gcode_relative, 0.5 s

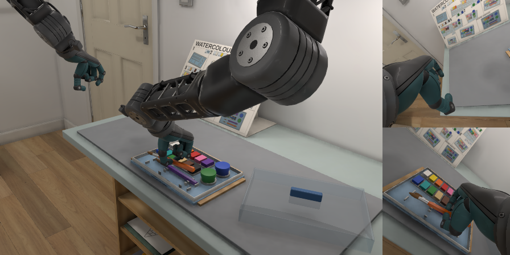R 106 22 55, -1 1 -100, 92 -40 -2, 1, tips 18 34 106, 18 57 108, 7 45 63, -10 44 55. L 255 362 175, 0 0 -100, -99 15 0, 31, tips 16 -15 107, 16 -79 108, 6 -43 74, -10 -40 66. Base. Camera -618 -257 507, 87 28 -41, 32 -95 3

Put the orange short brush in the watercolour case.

T1 G91 G1 X-6.0 Y3.6 Z-19.2 A-0.2 B0.3 C-3.4 S0.5
T2 G91 G1 X0.0 Y0.0 Z0.0 A0.0 B0.0 C0.0 S31.4
